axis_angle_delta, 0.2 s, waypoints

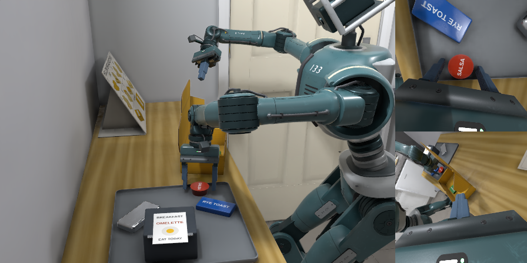R 482 -309 1038, 14 76 -64, 80 -46 -38, 0. L 441 154 828, 0 23 -97, 100 1 1, 74. Base. Camera 317 1197 1425, 11 -92 -38, -99 -12 -1

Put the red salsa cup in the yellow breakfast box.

right position: 0.0 0.0 0.0; rotation: 0.84 -0.55 0.01 0.1
left position: -0.1 -0.1 -0.6; rotation: -0.53 -0.76 -0.37 0.1
base: 0.0 0.0 0.0
